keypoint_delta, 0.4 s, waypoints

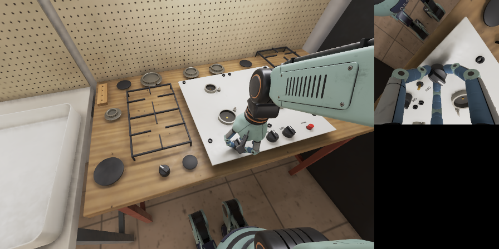R 180 457 264, 0 100 2, -50 -1 87, 29, tips 0 -21 145, 20 12 146, -20 13 145. Base. Head -17 53. Camera 1350, 0 79 61, 100 0 0

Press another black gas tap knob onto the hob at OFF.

R500512500493501513507501487t500531481i460477466m539477467 B500500500
